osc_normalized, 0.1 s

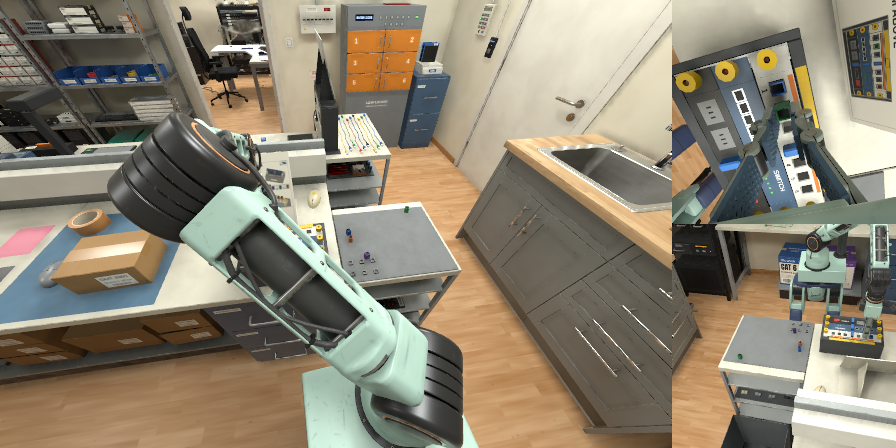R 526 242 138, 0 0 -100, 100 -7 0, 16. Base. Camera -2 118 677, 68 -14 -72, -21 -98 0

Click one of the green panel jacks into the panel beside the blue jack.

[0.000, 0.000, -0.026, 0.000, 0.000, 0.000, 1.00, 0.000, 0.000, 0.000]
